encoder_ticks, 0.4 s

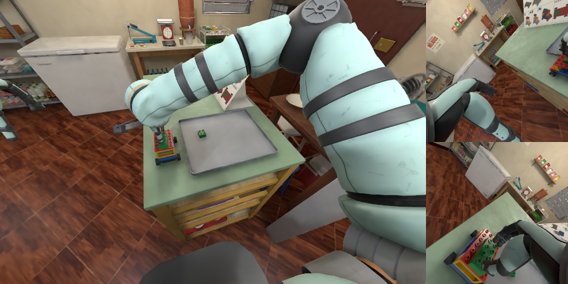R joints 124 32 -104 99 96 -73 119, 511 38 140, 0 1 -100, 100 3 0, 38, tips 13 14 104, 18 64 105, 4 65 105. L joints 76 84 -33 118 117 -110 87, 475 280 277, 0 0 -100, -100 0 0, 81, tips 13 10 103, 18 -89 104, 3 -89 105. Torso joints 239. Base. Head -17 41. Camera 142 -22 482, 63 -22 -74, -28 -96 4
3458,2416,864,3177,3140,1221,3400,38,13,14,104,18,64,105,4,65,105,2909,3006,1669,3387,3375,799,3039,81,13,10,103,18,-89,104,3,-89,105,239,0,0,2048,1860,2511

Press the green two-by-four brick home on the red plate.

3452,2409,861,3171,3132,1222,3405,39,13,14,105,18,65,105,4,65,105,2909,3006,1669,3387,3375,799,3038,81,13,10,103,18,-89,104,3,-89,105,239,0,0,2048,1860,2511
